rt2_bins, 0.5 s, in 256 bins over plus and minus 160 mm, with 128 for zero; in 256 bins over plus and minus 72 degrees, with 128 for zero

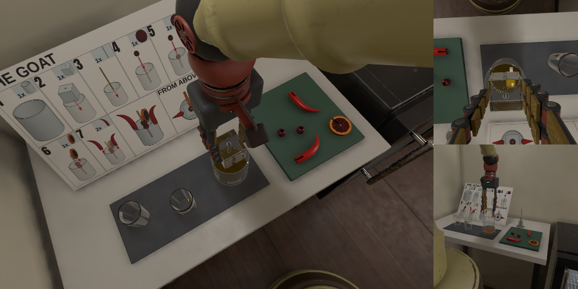R 572 238 158, 0 0 -100, -29 96 0, 49. Camera 366 274 610, 41 -3 -91, -21 -97 -7

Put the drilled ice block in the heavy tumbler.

0 127 127 94 128 128 128 179
